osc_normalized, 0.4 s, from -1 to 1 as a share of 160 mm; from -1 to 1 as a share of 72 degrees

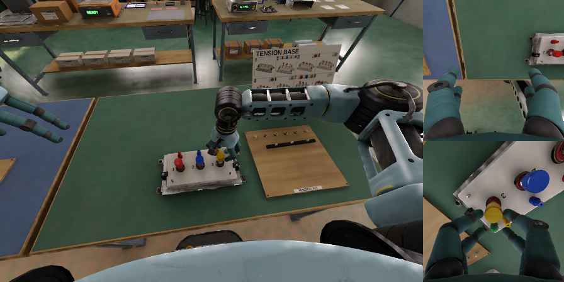R 405 -88 96, 0 0 -100, 61 79 0, 31, tips 18 -24 131, 19 24 131, -19 24 131, -19 -24 131. L 378 362 311, 0 0 -100, 0 -100 0, 112, tips 19 66 131, 19 -66 131, -19 -66 131, -19 66 131. Base. Camera 125 -8 571, 57 -8 -82, -13 -99 0

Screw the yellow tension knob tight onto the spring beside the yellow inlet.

[0.004, -0.002, -0.002, 0.000, 0.000, 0.014, 0.44, 0.000, 0.000, 0.000, 0.000, 0.000, 0.000, 0.000, 0.000, 0.000, 0.000, 0.000, 0.000, 0.000, 0.000, 0.000, 0.000, 0.000, 0.000, -1.00, 0.000, 0.000, 0.000, 0.000, 0.000, 0.000, 0.000, 0.000, 0.000, 0.000, 0.000, 0.000, 0.000, 0.000, 0.000]
